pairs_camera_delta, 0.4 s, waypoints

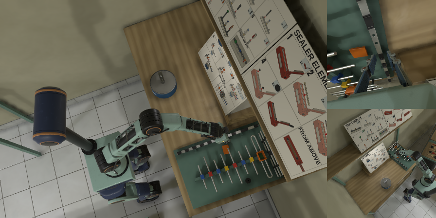R 354 153 1744, 42 18 89, -31 -89 33, 40. Base. Camera 1782, -11 -31 -94

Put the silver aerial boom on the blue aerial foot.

position x=+0 y=+0 z=+0 grip=-39 | base forward=+0 left=+0 turn_left=+0.0
